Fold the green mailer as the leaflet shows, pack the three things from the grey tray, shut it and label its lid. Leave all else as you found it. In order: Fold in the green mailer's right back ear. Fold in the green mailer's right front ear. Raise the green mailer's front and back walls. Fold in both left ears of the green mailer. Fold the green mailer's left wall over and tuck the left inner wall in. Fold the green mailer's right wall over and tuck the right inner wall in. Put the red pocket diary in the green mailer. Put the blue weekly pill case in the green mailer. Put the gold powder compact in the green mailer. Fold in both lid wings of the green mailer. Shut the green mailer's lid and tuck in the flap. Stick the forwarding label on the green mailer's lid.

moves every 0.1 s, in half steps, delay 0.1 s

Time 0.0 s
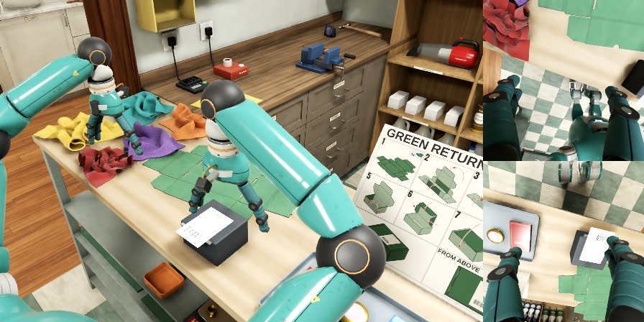C533 R487623393499600500411500545126t500425646i512574647m488574647e531600344 L413625465500600499589500455126t500575645i512426647m488426647e357601429

hold
R500494500 L500494498
R498478498e496480496 L498478498e500480496
R498460496e494462494 L498458498e502462492
R498450498502500500500e492454494 L500448498e504452492
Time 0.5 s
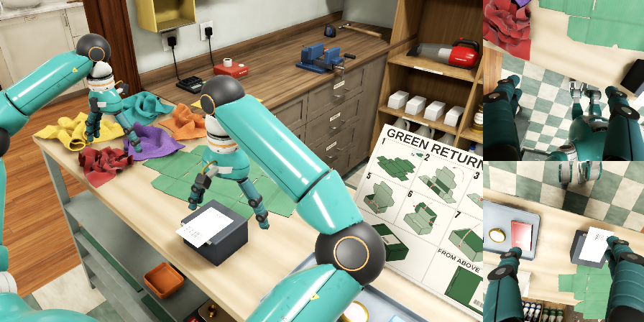C533 R487620393499600500411500545126t500425646i512574647m488574647e531598344 L412622465500600499589499455126t500575645i512426647m488426647e357600428

R500450500e492454496 L500450500e508454492
R502456502e492456496 L502456502e506456492
R502466502e496460496 L502468502e502462496
R502484502498500500500e500474496 L502486504e498476498
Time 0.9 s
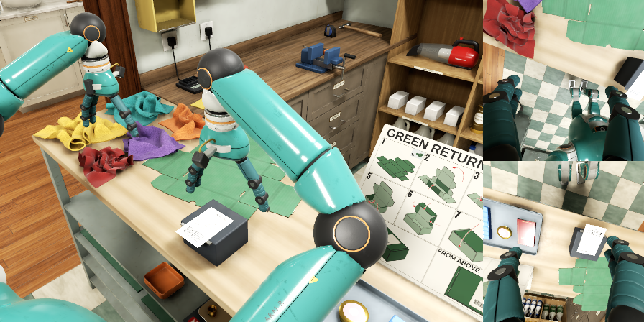C533 R487609393499600500411499546126t500425646i512574647m488574647e529588342 L413611465500600499589499455126t500575645i512426647m488426647e359589426

R500498502
hold
hold
hold
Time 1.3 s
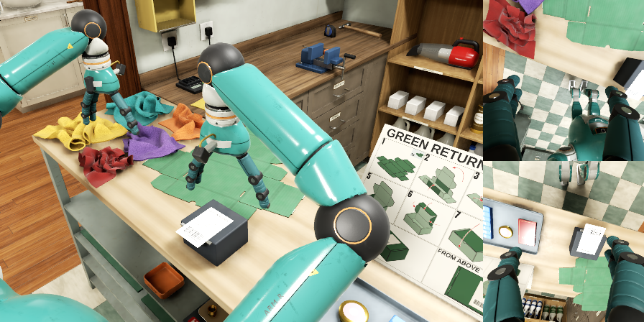C533 R487609393499600499411500545126t500425646i512574647m488574647e529585342 L413611466500600499589500455126t500575645i512426647m488426647e359586426

hold
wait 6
Lt500503499i500497499m500497499
Lt500511494i500489495m500489495
Lt500520487i500480488m500480488
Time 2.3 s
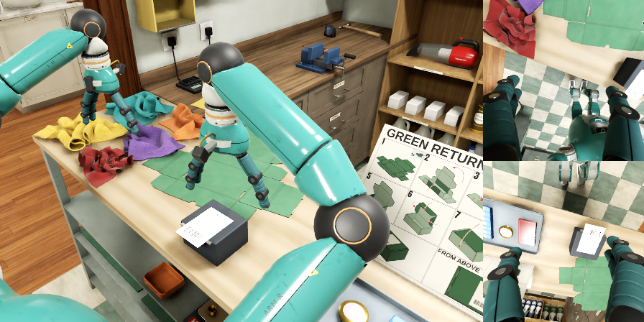C533 R487608393499600499411500545126t500425646i512574647m488574647e529585342 L413610465500600499589499455126t500577645i512424646m488424646e359586426

Lt500522482i500476484m500476484
Lt500517486i500482487m500482487
hold
hold
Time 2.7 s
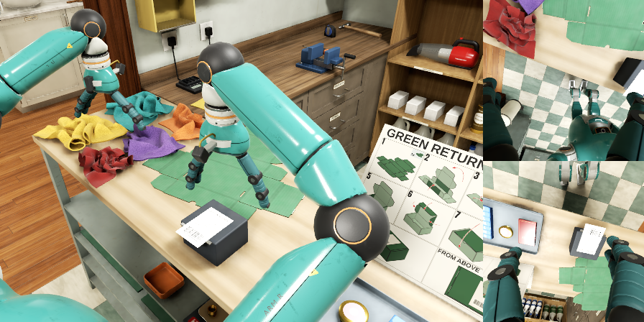C533 R487608393499600499411500545126t500425646i512574647m488574647e529585342 L413610465500600499589499455126t500600628i512400631m488400631e359586426

Li500498498m500498498
Lt500500499
hold
Le498490492
hold
R502504510502502502500t500504500i500496500m500496500 L508498504502500496500t500496504i500505503m500505503e500486490
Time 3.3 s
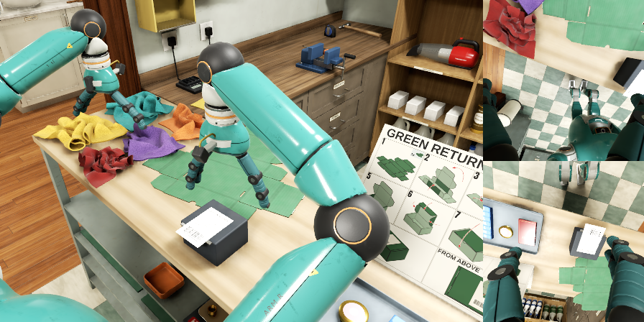C533 R487608393499600499411500545126t500425646i512574647m488574647e529585342 L413611465500600499589500455126t500602626i512398629m488398629e358585426

R506530556514518512500t500512500i500488500m500488500 L554492532516500472500t500488511i500513509m500513509
R514560606528536522500 L604478562532500446500t500488510i500513508m500513508
R522572632534546528500t500510499i500490499m500490499 L624460576540500434500t500487510i500512508m500512508
R530572636536548532500t500507499i500489499m500489499e530550506 L624440574542500430500t500493505i500509506m500509506
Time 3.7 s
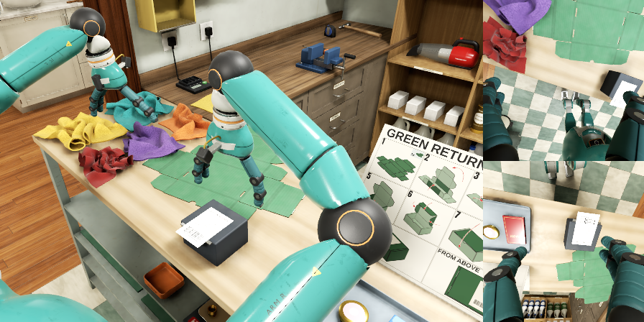C533 R488615405492599510418488556111t500435646i512563647m488563647e532589344 L424608472520597511588487455126t500593634i512408636m488408636e359585425

R540570632538550532500t500506500i500489500m500489500e532550498 L612416566544500428500t500495504
R552568626540550532500t500506500i500488500m500488500e534554496 L600398558544500428500t500497502i500503502m500503502
R566568622540552534500t500506500i500487500m500487500e536558490 L586378550544500428500t500492504i500507503m500507503
R572564608538548532500t500508500i500488500m500488500e532556490 L572370542542500428500t500499500i500501500m500501500
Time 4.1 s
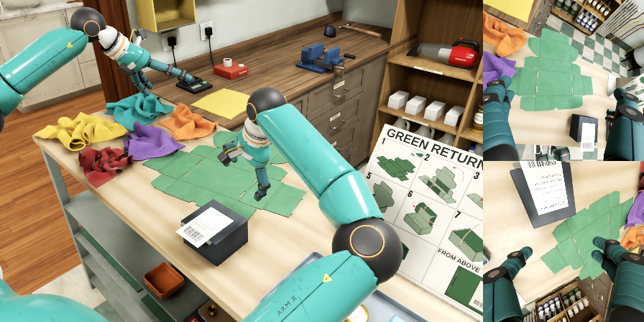C533 R497630434480589541449455574090t500443646i512551647m488551647e538600345 L450591487563568537574460446126t500585640i512417641m488417641e359587427

R548538566526532520500t500508500i500488500m500488500 L552356530542500428500
R518512522t500509500i500488500m500488500 L534348520542500428500i500497499m500497499
Rt500509500i500489500m500489500 L512342508544500426500
R500500500502500500500t500509500i500495500m500495500 L496352498540500430500e496504502
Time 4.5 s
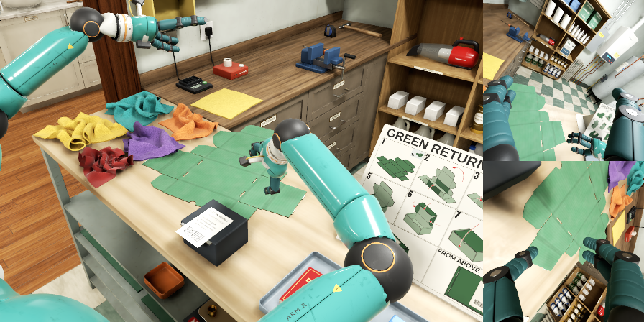C533 R507638449479577560475436573066t500453646i512536647m488536647e542608344 L462560495585516550550446432126t500584640i512418642m488418642e359590429

Rt500511500i500496500m500496500 L488390492530500448500
Rt500512500 L484430492520500466500
Rt500502500i500497500m500497500 L484452494516500476500
Rt500510498i500489498m500489498 L484456494514500478500
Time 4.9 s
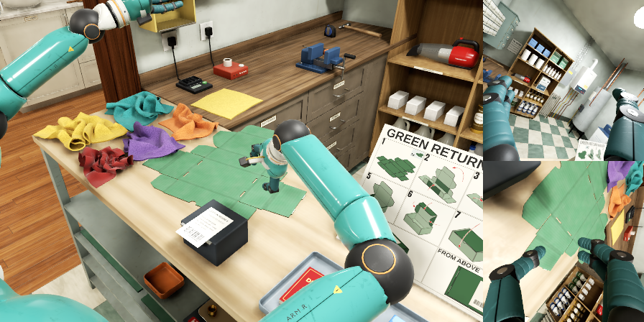C533 R507639449479577561475436572047t500465646i512529647m488529647e542608344 L461536494583472549529447420126t500584640i512417641m488417641e359590429

Rt500502500i500499500m500499500 L488458490512500478500e494464476
Rt500511498i500494499m500494499 L488458490512500478500e498458470
Rt500500501i500505501m500505501 L474442486516500472500e500476482
L450414472528500454500e500506506
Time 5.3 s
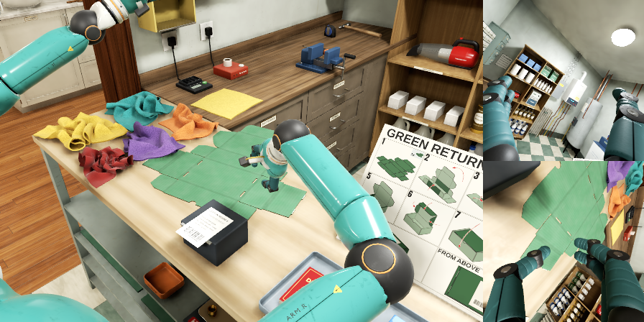C533 R507638449479576561475436572035t500472645i512524646m488524646e542608344 L458526492577455545521451415126t500584640i512417641m488417641e358585425

L434406470524502440500e506530524
Ri500502500m500502500 L438440494494512440500e510540530
L458484524462528446500e510530522
L478516544442538452500
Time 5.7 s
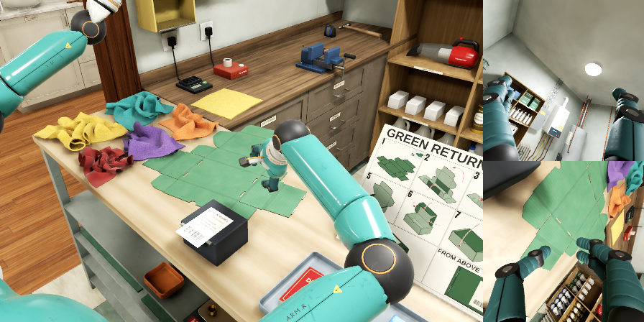C533 R507639449479577561475436572040t500471646i512528647m488528647e542608344 L445509488555426538501455411126t500584640i512417641m488417641e359589428

L494540556432542456500
L504556558426542456500
L512570558422542458500
L518578552422542460500
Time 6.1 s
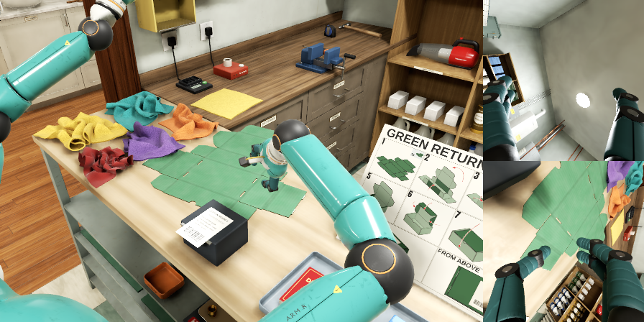C533 R507638449479576561475436572040t500471646i512528647m488528647e542608344 L442517499544432559458426447126t500584640i512417641m488417641e360591430

L526588542422540460500
L534594532420538462500
L542600520420536464500
L548604506418536464500e502498498
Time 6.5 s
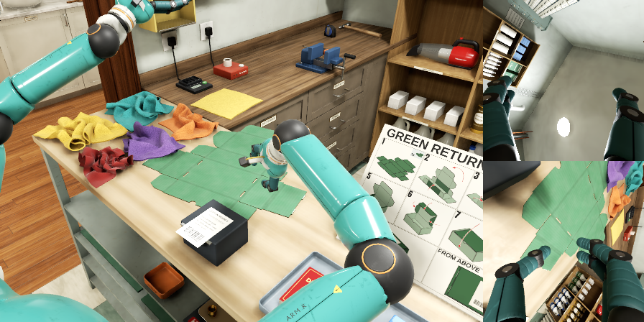C533 R507638449479577561475436572040t500471646i512528647m488528647e542608344 L448536509548459577428431508126t500584640i512417641m488417641e360592431

L554606492416536466500
L556600476416536468500
L560600460416536470500
L560596444414534472500
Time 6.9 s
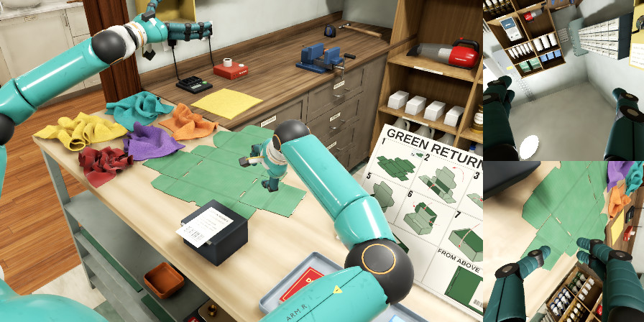C533 R507638449479577561475436572040t500471646i512528647m488528647e542608344 L459559507563493577424473559126t500584640i512417641m488417641e361593431

L558590432414532474500
L554584422416530480500
L536592428426520496500e504512508
L504618446442506524500e500502502
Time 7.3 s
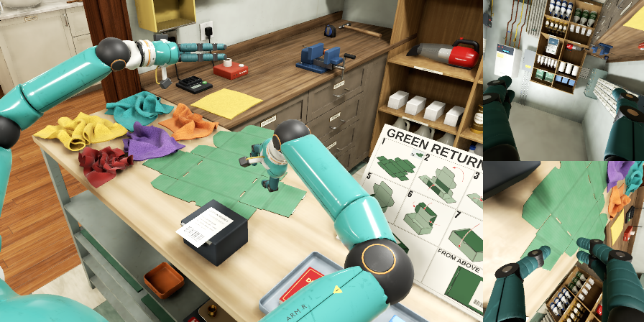C533 R507638449479576561475436572040t500471646i512528647m488528647e542608344 L472579493581522555441531574126t500584640i512417641m488417641e362597433

L472638462456496548500e500496498
L450642464462490560500e502494496
L436634458464488562500e504492496
L420622452466488564500e504492496
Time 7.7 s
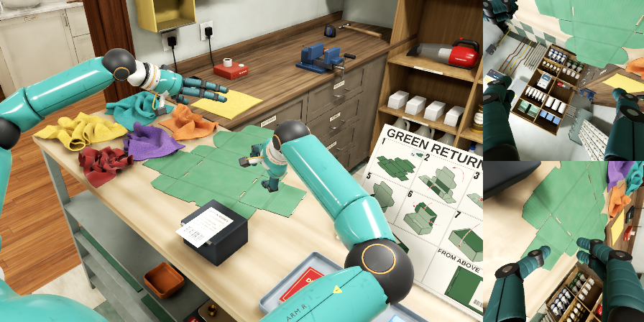C533 R507639449479577561475436572040t500471646i512528647m488528647e542608344 L468607482568561541430538560126t500584640i512417641m488417641e361597433

L404608448470488568500e504490496
L390594444472486570500e506486494
L402568452476488560500
L444534474486494534500
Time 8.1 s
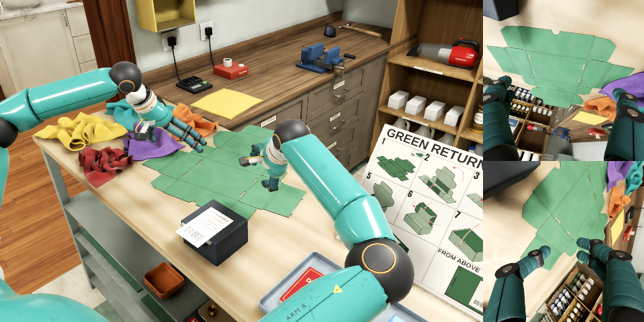C533 R507638449479576561475436572040t500471646i512528647m488528647e542608344 L447632470527592528412511547126t500584640i512417641m488417641e361595432

L484508494496498512500
hold
hold
hold
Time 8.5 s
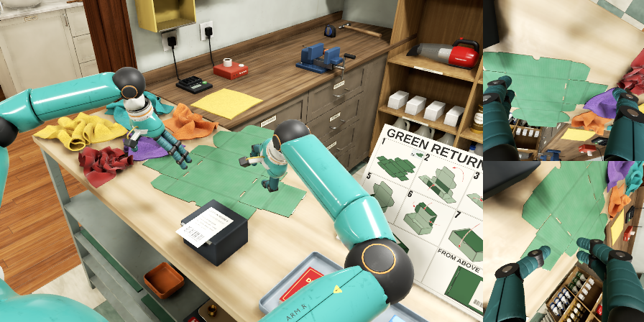C533 R507638449479577561475436572040t500471646i512528647m488528647e542608344 L439636467512597523410500544126t500584640i512417641m488417641e362594432

hold
B505504497
B516511492
B528519487
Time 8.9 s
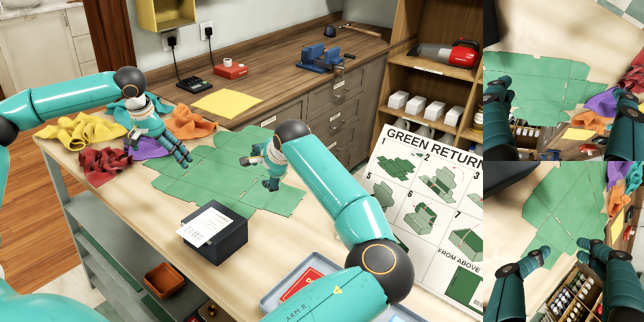C533 R507638449480576561476435572040t500471646i512528647m488528647e542608344 L440636468512596524410500545126t500584640i512417641m488417641e362594433

B537525483
B539527481
B536525482
B528520486
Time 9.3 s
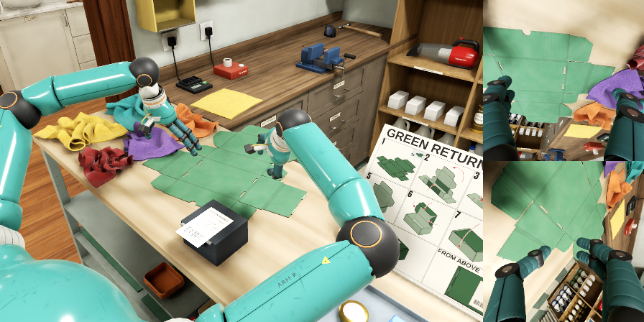C533 R512639464483577562479436574040t500471646i512528647m488528647e541608355 L446637486513597522413500549126t500584640i512417641m488417641e366594452

B515511493
hold
hold
hold
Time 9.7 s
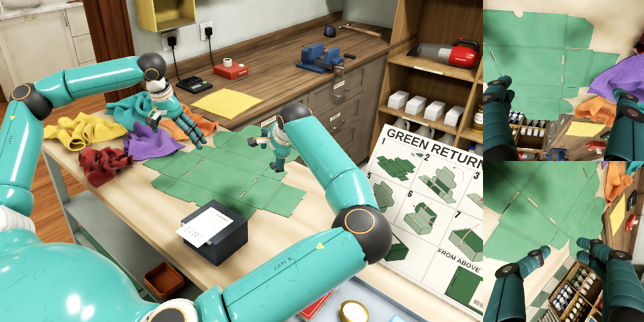C533 R513639469484577562481436574040t500471646i512528647m488528647e541608361 L448637492513597522414500551126t500584640i512417641m488417641e368594463

hold
hold
hold
hold
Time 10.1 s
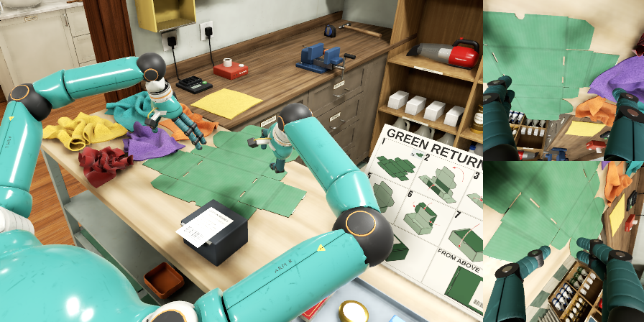C533 R513639468484577562481436574040t500471646i512528647m488528647e541608361 L448636492513597522414500551126t500584640i512417641m488417641e368594462

hold
hold
R520518528502494500500 L530524510496500504500
R542536556504490502500 L560546518494500508500
R554550570504488502500 L578560522492500512500
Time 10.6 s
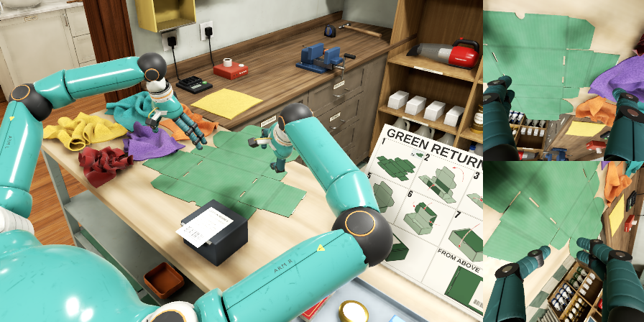C533 R515639470483576563479435573040t500471646i512528647m488528647e541609362 L450638492513597522414500551126t500584640i512417641m488417641e371595463

R552548568504486502500 L574558522492498510500
R546546566504486502500 L562564518494498508500
R542550562504490500500e472538560 L546572514496500506500e562538500
R528566548504494500500e478538544 L528584508e532534506
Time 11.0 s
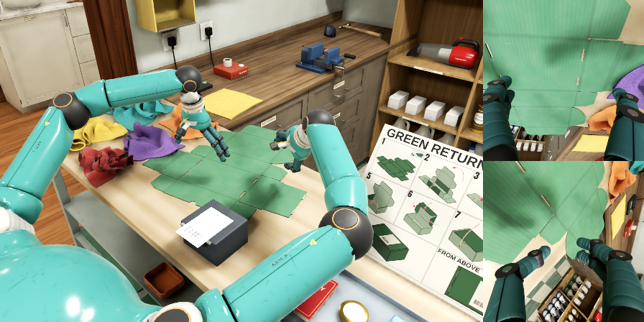C533 R526650485475574562474433569040t500471646i512528647m488528646e538619375 L465651496504599515413496550126t500584640i512417641m488417641e391602463

R512576528504496500500e492540522 L510584504e506532512
R502560512 L502564500e498526512
R500536504 L500540500e496518508
R498520502 L500524500e498508504
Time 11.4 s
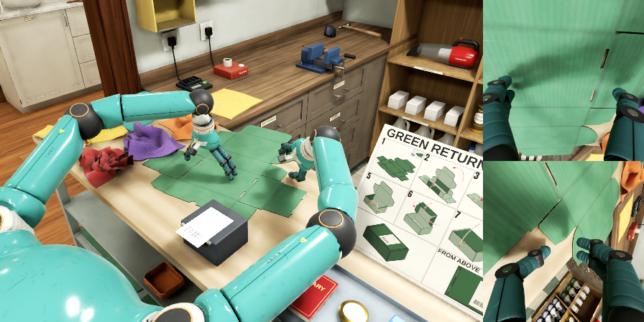C533 R529664492472573562471432567040t500471646i512528647m488528646e535627381 L468668497503599514414495550126t500584640i512417641m488417641e395609465

R498520500 L498526500
L500526500i500502501
R500514502498500500500t500495501
Rt500493502 Li500504502
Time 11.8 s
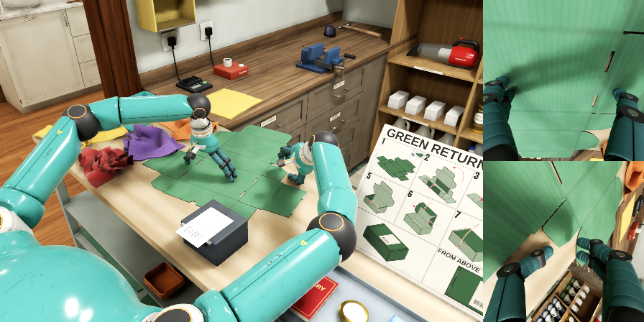C533 R529666491473573563471431567035t500476644i512528647m488528646e535628381 L468670498506599514413499550126t500584640i512414640m488417641e393610466

Rt500491502 Li500505503
R498512504t500490502
R488508510500506500500t500489502 Lt500501500i500503502m500501501
R476506518498510500500t500488503 Lt500498501i500504502m500504501
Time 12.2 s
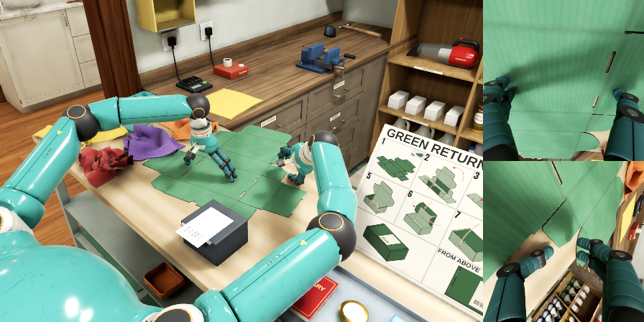C533 R529667492473573563471432567035t500476644i512528647m488528647e535628381 L468670498507599513413500550126t500584640i512414640m488417641e393610466

R474506518498508502500t500488503 Lt500494503i500507503m500506502
R478510514
R484514510t500491502 Lt500495503
R484514508 Lt500494503i500508504m500504502
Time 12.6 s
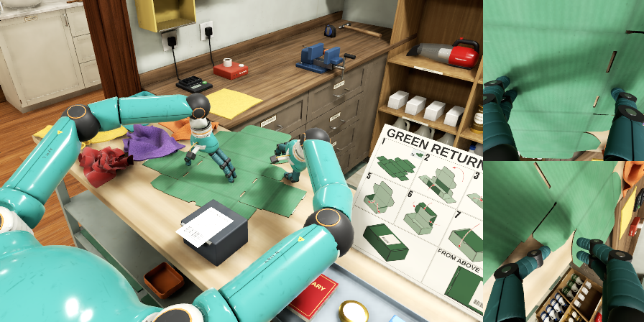C533 R526665494477573564475432568041t500471645i512528647m488528647e534627382 L468670497507599513413500550126t500581641i512416640m488421643e393610466

R486510508
R486506506 Lt500496502i500506504
R484504506 Lt500498501i500505503m500501501
R484500506t500496501 Lt500499500m500500501
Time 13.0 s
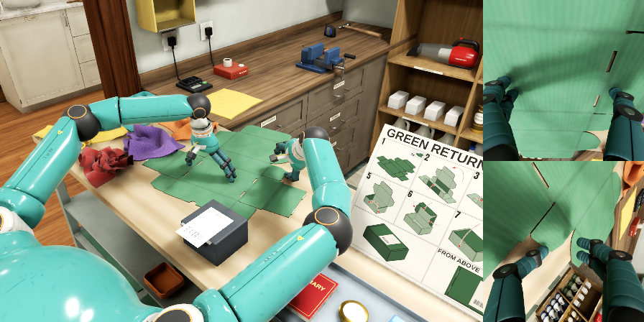C533 R526665494477573564474432569043t500468646i512528647m488528646e533626383 L469670497507599513413499550126t500580642i512416640m488422643e393610466

R484498506 Lt500501500i500504503m500499500
R484496506t500500501 Lt500501499i500504502m500499499
R484492506t500502500 Lt500502499i500503502m500498499
R482488506t500505500
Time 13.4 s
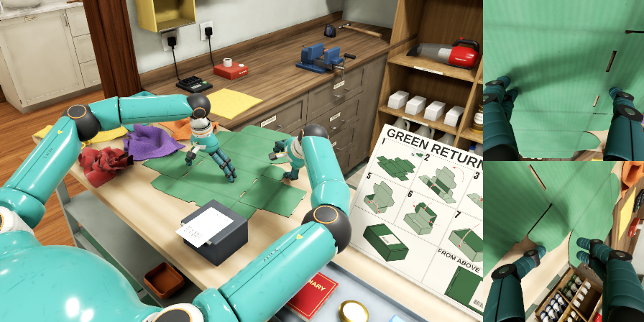C533 R525664495477574564474432569048t500463647i512528647m488528646e533626383 L468670497507599513414499550126t500580642i512416640m488421643e393610466

R482482508t500508499 Lt500502499m500498499
R480480510t500510499
R478476510t500511498 Li500503502
R484474510t500505499 Lt500501500
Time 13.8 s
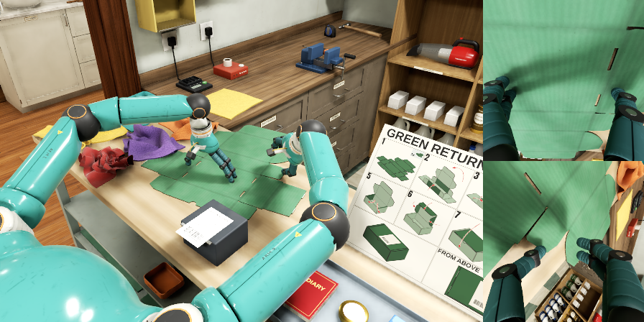C533 R523660496476573564474432569044t500467647i512528647m488528646e532624385 L468670497507599513414500550126t500582641i512414640m488419642e393610466

R476468516t500501499
R464468524500500500500 Lt500499501i500505503
R452480530t500499500e468482526 Lt500499500
R450496530e468486528
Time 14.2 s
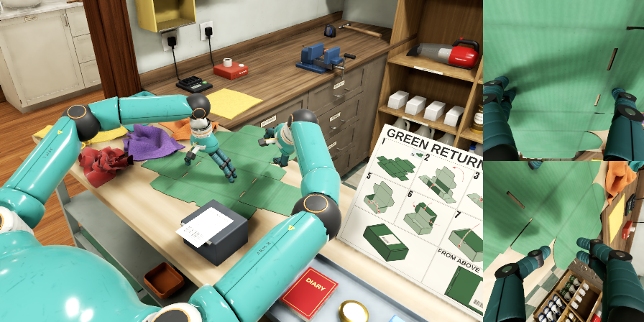C533 R517654499476573564474432569040t500471645i512528647m488528646e528621388 L468670497507599513414499550126t500583641i512413639m488418642e393610466

R452516530
R454530530 L502518498
R462542526 Lt500497502i500507504m500502501
R472548520 Lt500496503i500508504m500503502
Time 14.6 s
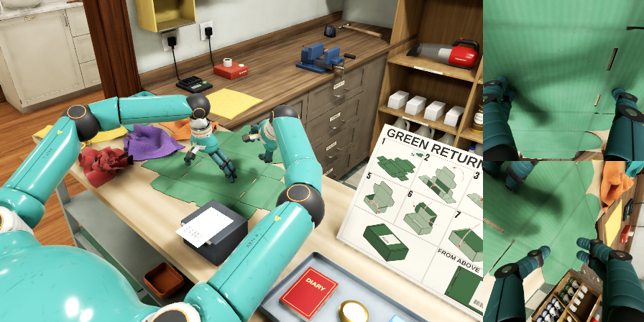C533 R506656505476573564474432569040t500471645i512528647m488528646e521621394 L468670497507599513414499550126t500583640i512413639m488418642e393610466

R486534510
R496512504 Lt500497501i500507503m500502501
Lt500498500i500506503m500501500
Lt500499500i500505503
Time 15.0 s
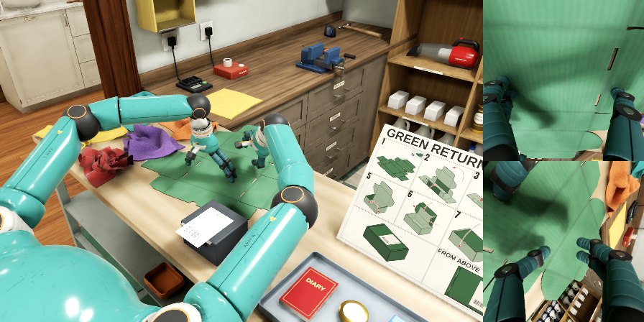C533 R502662508476573564474432569040t500471645i512528647m488528646e519624396 L468670497507599513414499550126t500582642i512414640m488419643e393610466

Lt500501500i500504503m500499500
Lt500498501i500506503m500501500
R504502502 Lm500502501
Lt500499500i500505503m500501500
hold
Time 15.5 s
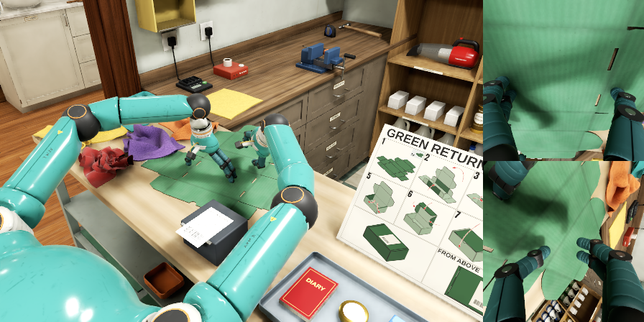C533 R502662508476573564474432569040t500471645i512528647m488528646e519624396 L468670497507599513414499550126t500582641i512414639m488419642e393610466

Lt500498501i500506504m500501501
Lt500497502i500507504m500503502
Li500508504
R520498492 Lt500498501i500507503m500502501
R550488474 Lt500499500i500505503m500501500
R574482462500498500500 Lt500500499m500500499
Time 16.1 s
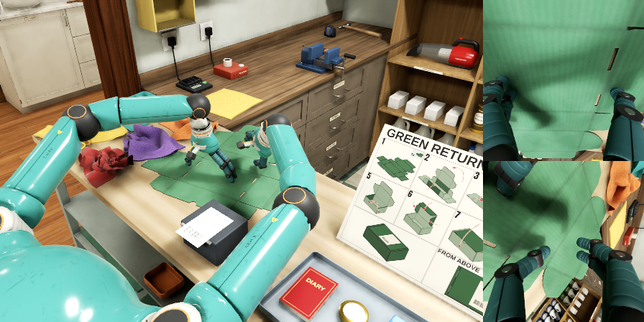C533 R505661506476573564474432569040t500471645i512528647m488528646e520624395 L468670497507599513414499550126t500581642i512414640m488419643e393610466

R578480458e542492460 Li500504503
R578480458e538492460 L502518500502500508500t500500501i500505502
R580482458500498500500e532490462 L502518498t500497503i500508504m500503502
R566508464e530504468 Lt500493504i500510505m500505503
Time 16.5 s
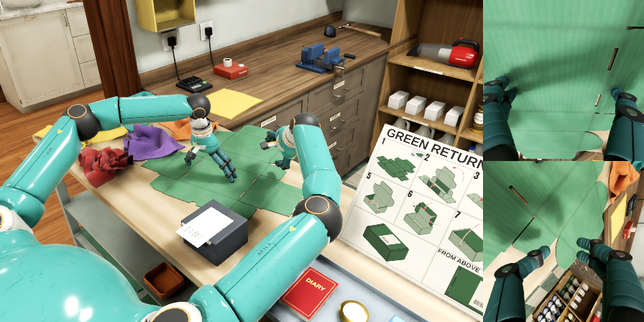C533 R521657497476573564473432568040t500471645i512528647m488528646e529623387 L468670497507599512414500550126t500582641i512414640m488419642e393610466

R542540478 Lt500493503
R518558492 Lt500496501i500507504m500502501
R506544500 Lt500499500i500506503m500501500
R502528502 Lt500501500i500505503m500499500
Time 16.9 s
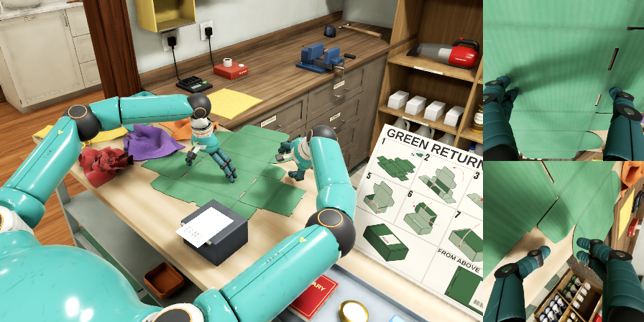C533 R529664492475573564473432568040t500471645i512528647m488528646e534626381 L469670497507599513414499550126t500580642i512415640m488420643e394610466

R502524502 Li500504502
R500522504 Lt500501499m500499499
R500518504 L500520500t500502499i500503502m500499499
R500516504t500493502
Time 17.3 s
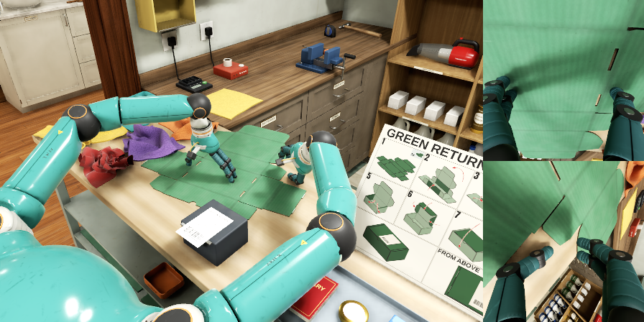C533 R529667492475573564473431568035t500476644i512528647m488528646e535628381 L469670497507599513413499550126t500581642i512415640m488420642e394610466

Rt500492502 Lm500499500
Rt500491503 Lm500499500
R492512508t500489503
R478508516t500488503
R470508520t500488503
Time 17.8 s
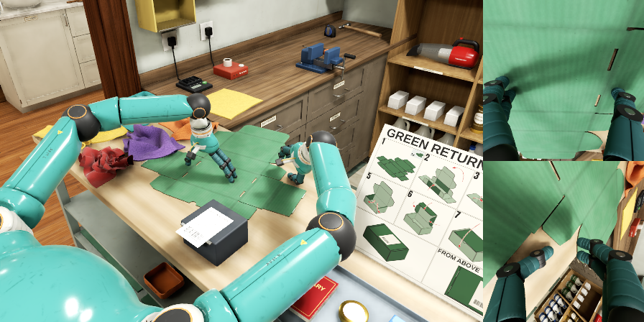C533 R529666492476573564473431568036t500476644i512528647m488528646e535628381 L468670497507599513413499550126t500583641i512414640m488418642e393610466

R472510520t500488503
R480512514
Rt500490502
R484516508
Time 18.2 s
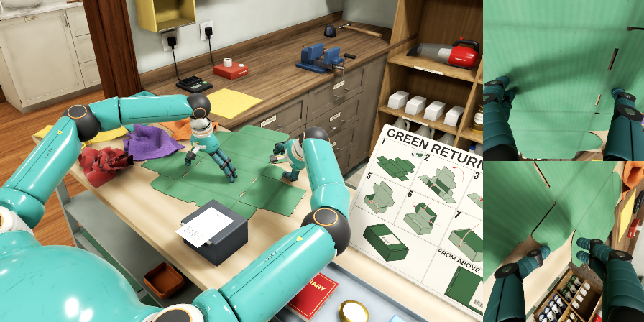C533 R525665495476573564473432568041t500470646i512528647m488528646e533628384 L468670497507599513413499550126t500583641i512414640m488418642e393610466

R486514508
R486512508t500493501 Li500503502
R486510506
R486510506t500495501
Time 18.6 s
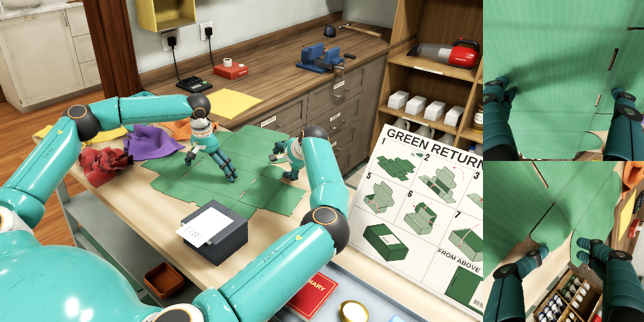C533 R525665495477573564472432568043t500468646i512528646m488528646e532627384 L468670497507599513413500550126t500583641i512414640m488418642e393610466

R486508506t500496501
R484506506t500497501
R484504506t500498501
R484504504t500499501
R484502504t500501501
